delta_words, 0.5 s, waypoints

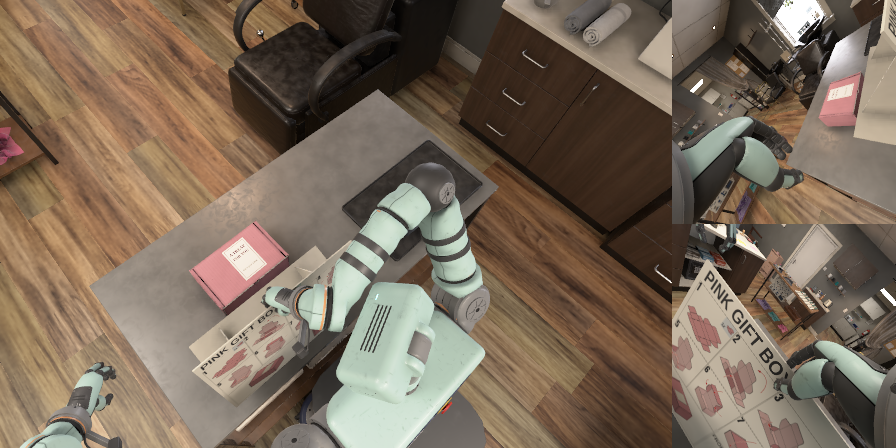R -82 898 261, -7 100 0, -83 -6 56, 0, tips 12 42 103, 17 53 104, 0 48 104. L -402 911 109, -2 99 17, 14 17 -98, 24, tips 12 -21 105, 18 -58 105, 4 -58 105. Base. Camera 1252, 4 89 46, 100 -4 0

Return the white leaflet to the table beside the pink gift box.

R right 6 down 42 near 9 tipaway 0t499524486i500486494m504486492 L near 1 open 1t500500500i500500500m500500500 B500500500
